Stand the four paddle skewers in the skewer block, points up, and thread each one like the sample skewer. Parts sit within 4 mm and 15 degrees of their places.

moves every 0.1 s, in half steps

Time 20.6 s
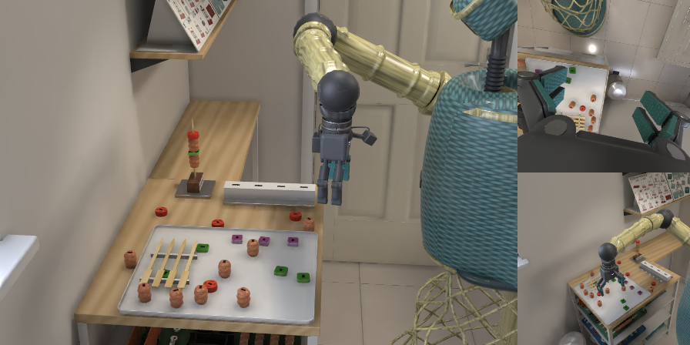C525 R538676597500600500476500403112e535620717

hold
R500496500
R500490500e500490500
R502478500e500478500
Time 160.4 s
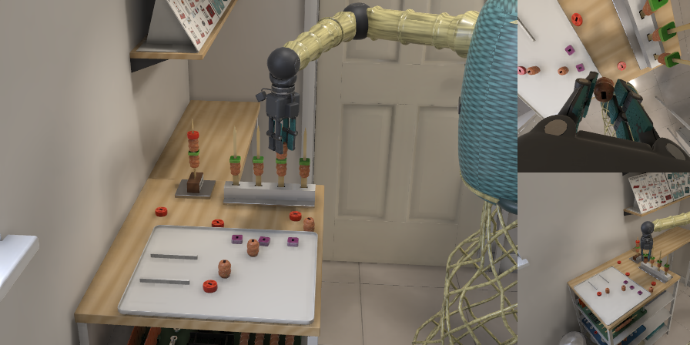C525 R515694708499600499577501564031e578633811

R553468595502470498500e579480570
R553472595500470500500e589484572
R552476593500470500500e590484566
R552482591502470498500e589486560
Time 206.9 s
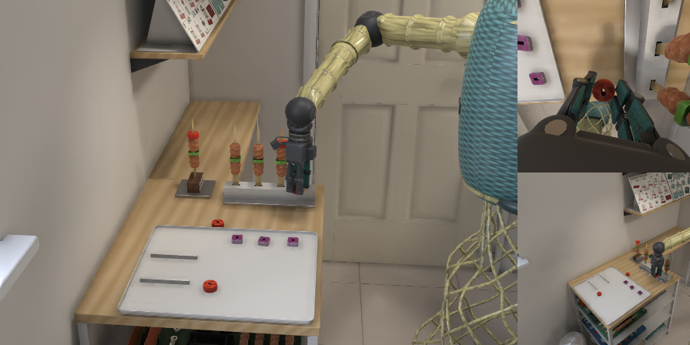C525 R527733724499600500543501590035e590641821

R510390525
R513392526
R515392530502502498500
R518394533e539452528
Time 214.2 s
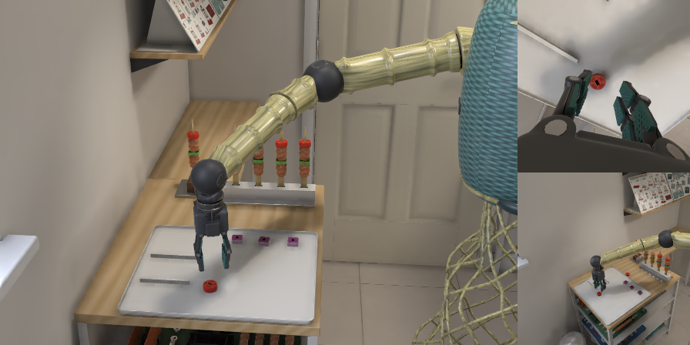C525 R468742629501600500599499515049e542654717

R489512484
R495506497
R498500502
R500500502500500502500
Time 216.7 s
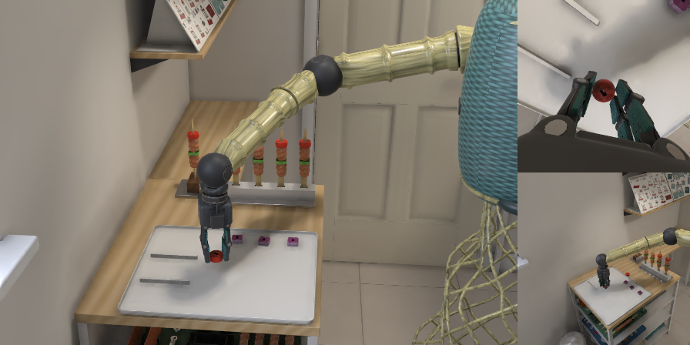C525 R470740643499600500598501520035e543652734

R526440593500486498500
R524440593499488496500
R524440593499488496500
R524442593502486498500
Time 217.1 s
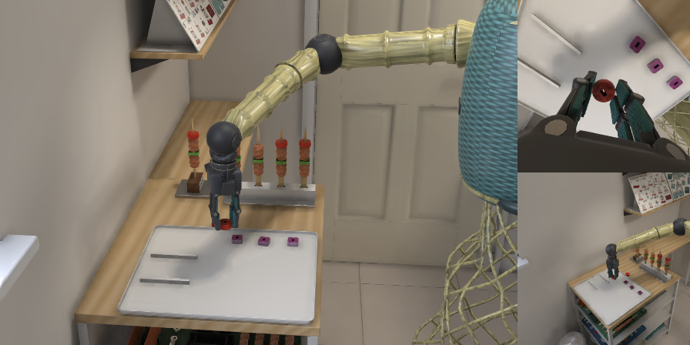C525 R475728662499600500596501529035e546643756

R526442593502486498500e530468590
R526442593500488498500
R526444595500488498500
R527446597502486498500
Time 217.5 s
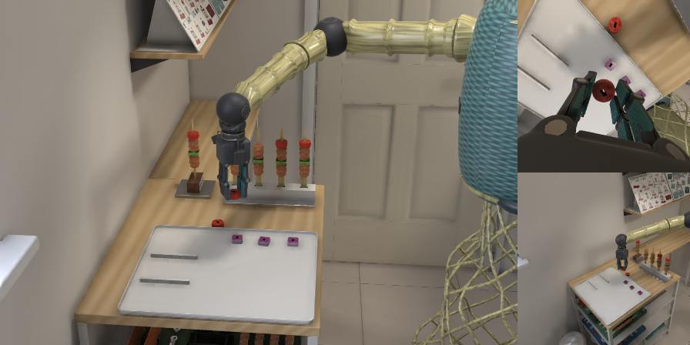C525 R481716682499600500592501538035e553636776

R525446597502486498500
R526448595500486498500
R527448597500486500500e550474577
R527452599500488500500e553478574
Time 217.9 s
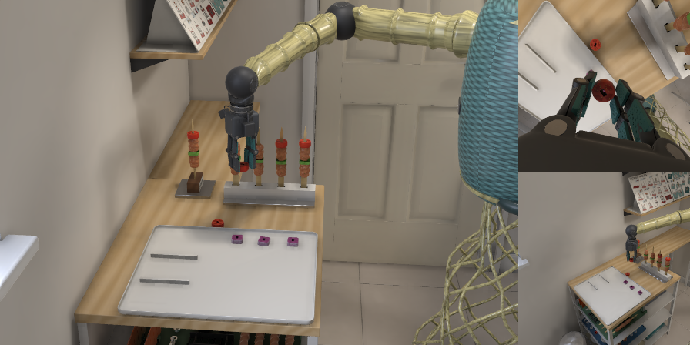C525 R486705703499600500588501548035e563628793

R527454601500488498500e557478573
R527454601502486498500e561474571
R529464601502486498500
R527464601500486500500
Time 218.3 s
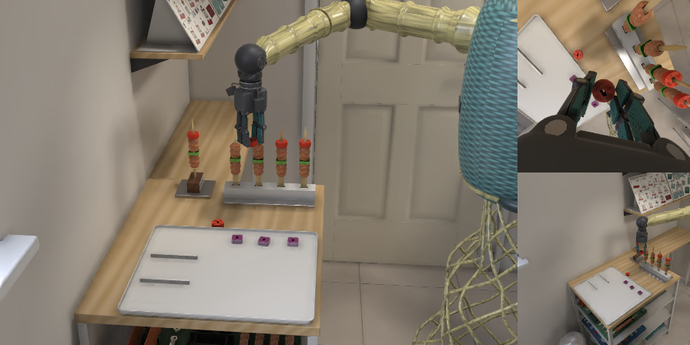C525 R492695724499600500583500556035e576624809

R527472599500486500500
R526478593502488498500e559494551
R518490572502492498500
R512496547500494500500
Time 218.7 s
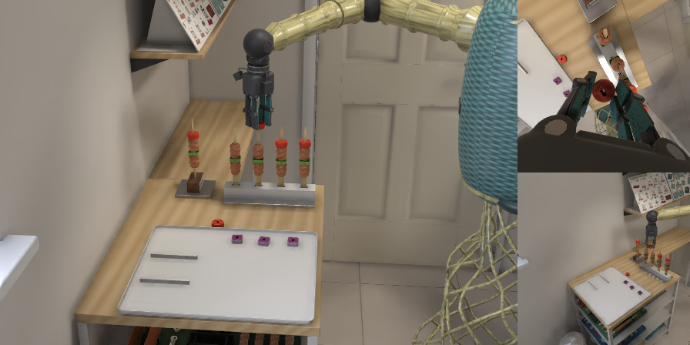C525 R497691744500600500578500563035e589622820

R506498521
hold
R500500498502500498500
hold
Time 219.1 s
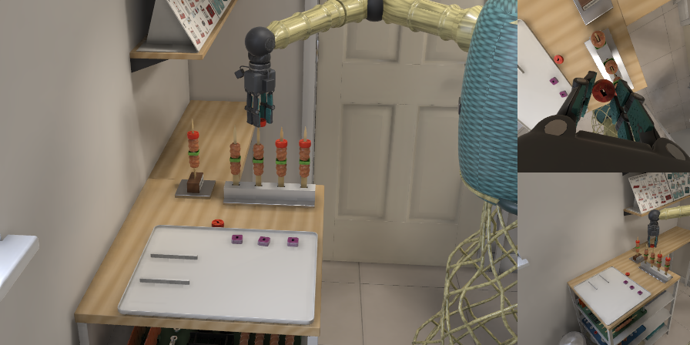C525 R498691747500600500577500564035e591622822

hold
R497500519
R496502535500500502500
R496508533
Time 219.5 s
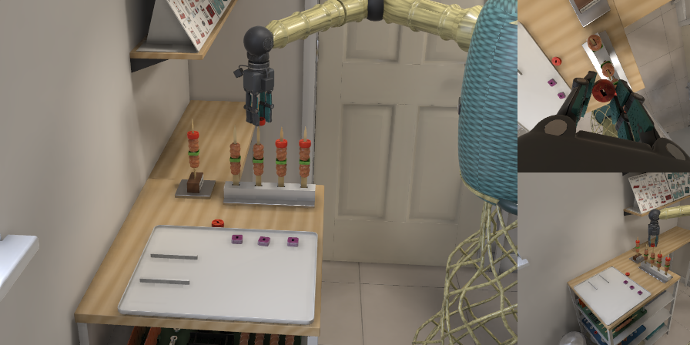C525 R497691750500600500577500564035e592621823

R498514523
R498518511
R498522500
R500528498
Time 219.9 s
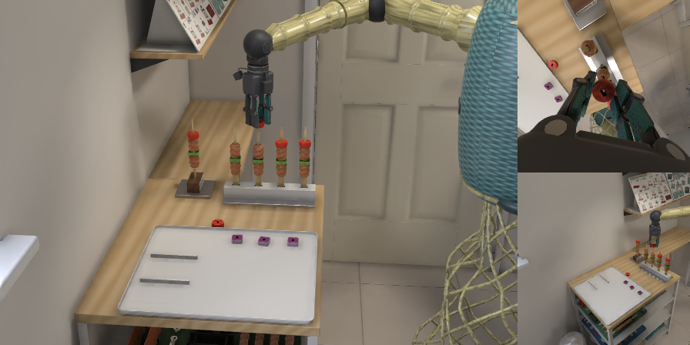C525 R497695754500600500577500564035e593623824

R500534498
R502546498
R502556498
R500550498
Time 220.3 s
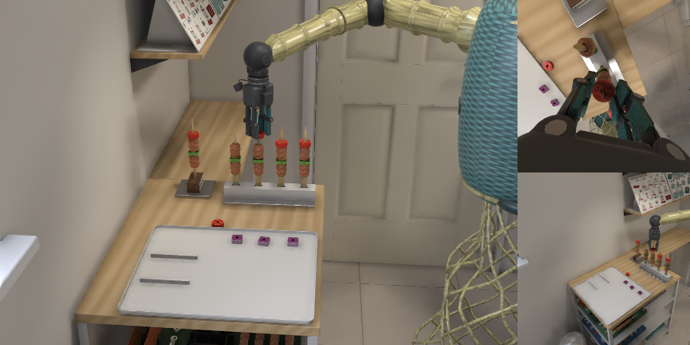C525 R497705753500600500577500564035e592627823

R500534498
R500516498
Re500510500
hold
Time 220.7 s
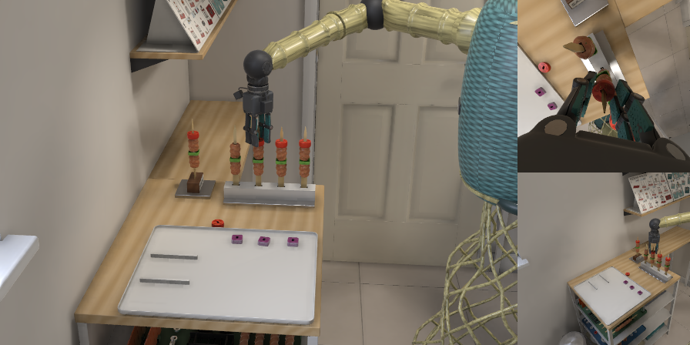C525 R497710753500600500577500564035e592629823

hold
hold
hold
R502500498500500500515
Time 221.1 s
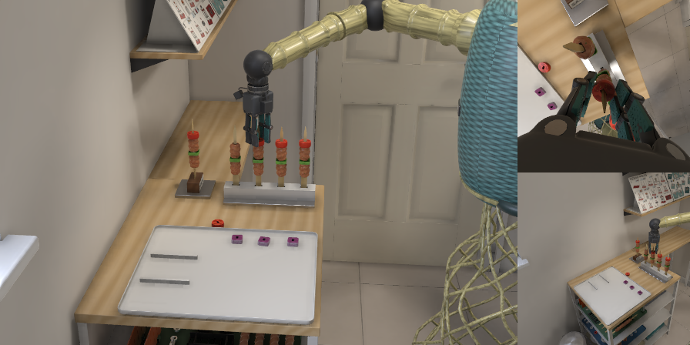C525 R497710753500600500577500564035e592629823

hold
hold
hold
hold
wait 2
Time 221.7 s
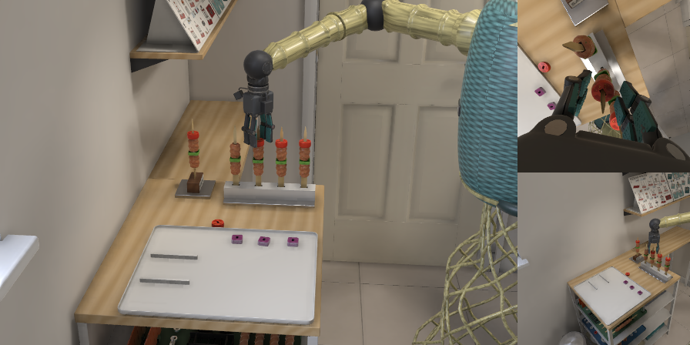C525 R497710753500600500577500564050e592630823

R500468500
R497434496
R489412482500502500500
R478416463502508500500
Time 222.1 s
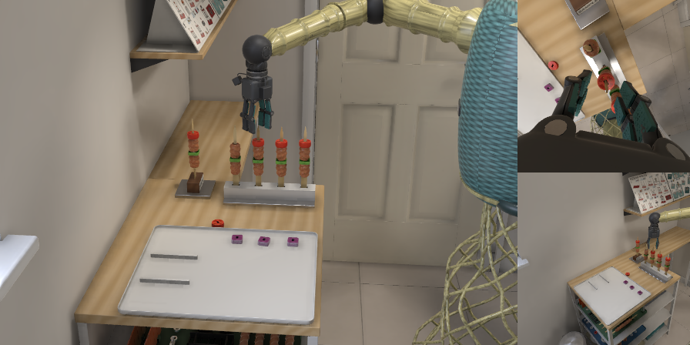C525 R495696751499600500578501563050e591624823

R457444440502516500500e446480456
R442484423500522498500e429500441
R442530421500526498500e428516437
R447560430500528500500
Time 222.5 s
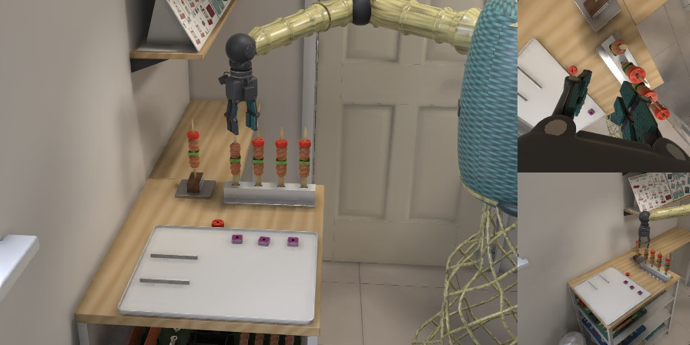C525 R484695736501600501587499549050e578622811

R457582438500528502500
R460588444498526502500
R465596449500526502500e457554449
R466598453500526502500e463556451
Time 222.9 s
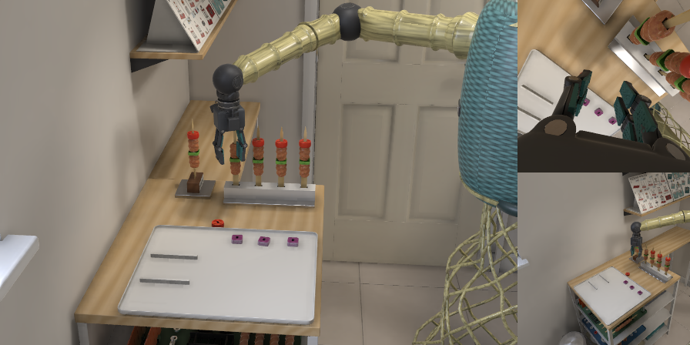C525 R476714724501600501595499531050e567631799

R468598455498524502500e465558449
R470598456500524502500e471558450
R471598458500524502500
R473594462500522502500
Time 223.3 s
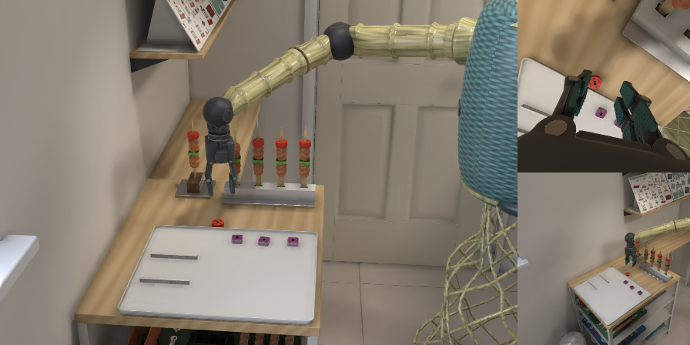C525 R469735715501600500599499513050e560644787

R479572473500518502500
R489548482500512502500
R497524492
hold
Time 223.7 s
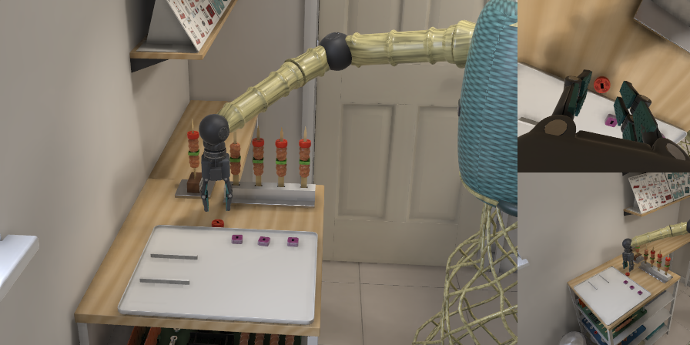C525 R467744711500600500600500506050e557650780

hold
hold
R498518500
R500536500
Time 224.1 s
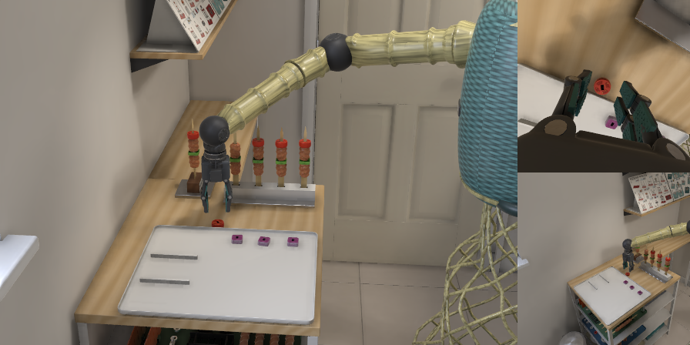C525 R466746711500600500600500506050e557650780

R502550502
R500550502498500500500
R502540502
R500526500
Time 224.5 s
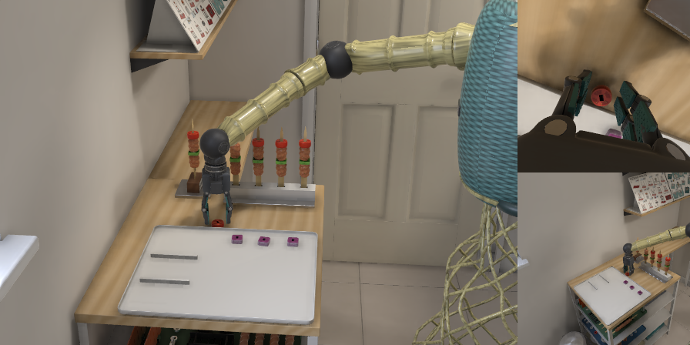C525 R466756712500600499600500506051e557656778

hold
R502504498
hold
R500500500500500500476
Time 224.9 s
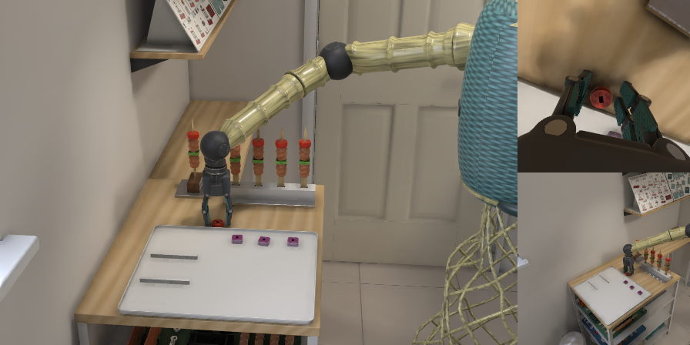C525 R467757712500600499600500506050e557657778

hold
hold
hold
hold
hold
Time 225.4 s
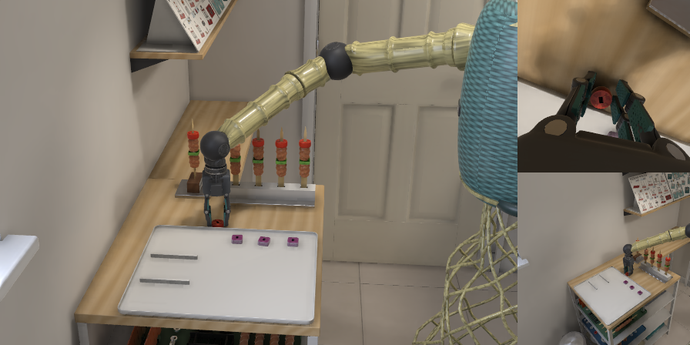C525 R466757712500600499600500506037e557657778

R503470504500498502500
R504440510500494502500
R506414521500482500500
R507406529500470498500e515454540
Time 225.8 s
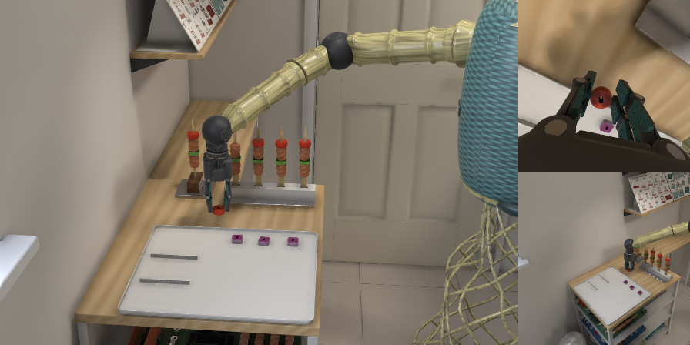C525 R467743715499600500599501515037e559650783

R508402533500464498500
R508404535502462498500
R508404537502462500500
R510406537500462500500
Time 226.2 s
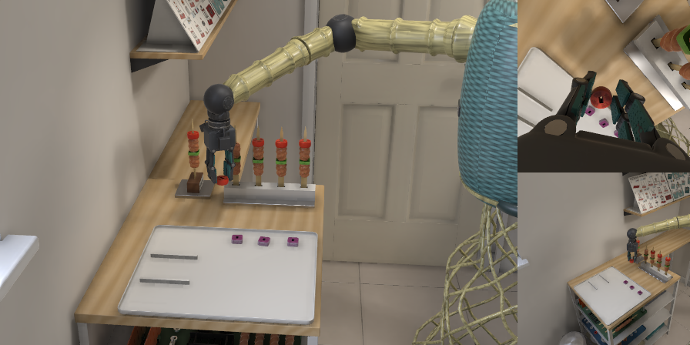C525 R469723723499600500591501542037e562639792

R511410541500464498500
R511412543500464498500e522458533
R511418543502462498500e528464536
R514422546502462500500
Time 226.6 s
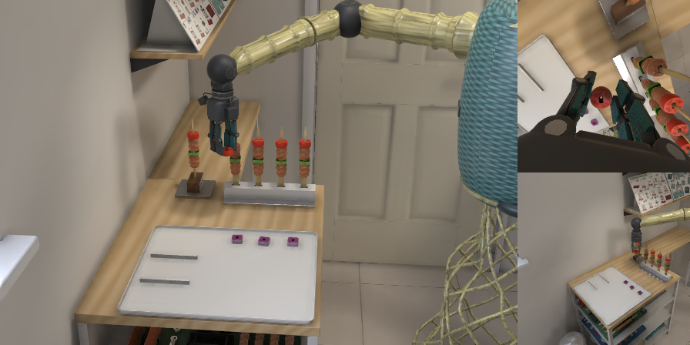C525 R472705732499600500576501565037e568629800

R516430548500462500500
R515436554500464498500
R518452558500466498500
R518464560500468500500
